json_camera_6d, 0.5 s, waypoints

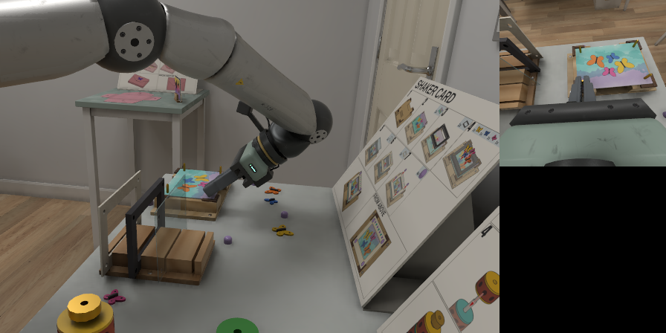R -72 41 779, -79 53 29, 13 -33 94, 4. Base. Camera 342, 5 -95 -32
{"arm": {"position": [-0.072, 0.041, 0.779], "rotation": [-0.594, -0.782, -0.191, 0.129, -0.326, 0.936], "gripper": 0.004}, "base": [0.000, 0.000, 0.000]}

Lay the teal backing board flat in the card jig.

{"arm": {"position": [-0.071, 0.041, 0.779], "rotation": [-0.596, -0.782, -0.185, 0.133, -0.323, 0.937], "gripper": 0.020}, "base": [0.000, 0.000, 0.000]}
